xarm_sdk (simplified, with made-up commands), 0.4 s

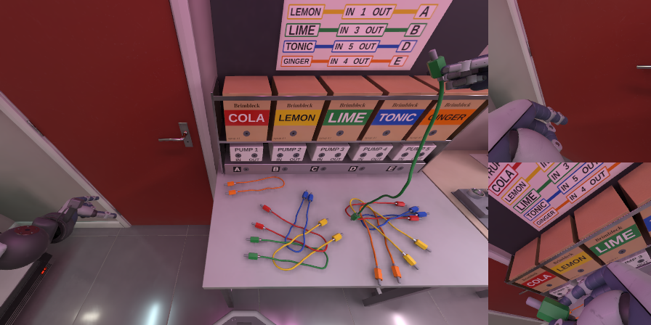R 458 -334 545, 5 99 -15, 83 -13 -54, 6, tips 11 27 104, 14 52 105, 5 38 52, -9 36 47. L 408 406 193, 53 -37 -77, -58 -82 0, 61, tips 13 11 103, 13 -89 104, 5 -37 63, -9 -34 56. Base. Head 0 45. Camera 134 -1 648, 71 0 -71, 0 -100 0
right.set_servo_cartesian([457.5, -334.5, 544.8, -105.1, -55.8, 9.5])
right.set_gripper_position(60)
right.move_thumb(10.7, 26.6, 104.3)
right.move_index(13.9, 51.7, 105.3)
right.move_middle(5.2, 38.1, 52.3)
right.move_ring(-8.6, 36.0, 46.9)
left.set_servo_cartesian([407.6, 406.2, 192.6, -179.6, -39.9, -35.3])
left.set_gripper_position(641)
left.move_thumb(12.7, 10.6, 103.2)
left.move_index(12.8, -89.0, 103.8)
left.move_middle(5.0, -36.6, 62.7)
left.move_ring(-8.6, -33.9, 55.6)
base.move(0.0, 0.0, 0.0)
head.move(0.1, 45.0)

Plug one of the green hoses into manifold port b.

right.set_servo_cartesian([457.1, -331.6, 545.6, -105.2, -55.8, 9.6])
right.set_gripper_position(0)
right.move_thumb(13.9, 41.5, 99.4)
right.move_index(15.8, 36.2, 99.4)
left.set_servo_cartesian([407.2, 408.3, 191.9, -179.6, -39.9, -35.4])
left.set_gripper_position(644)
left.move_thumb(12.6, 10.3, 103.3)
left.move_index(13.1, -89.1, 104.2)
left.move_middle(5.1, -36.5, 62.8)
left.move_ring(-8.6, -33.5, 56.0)
base.move(-1.6, 104.3, -0.1)
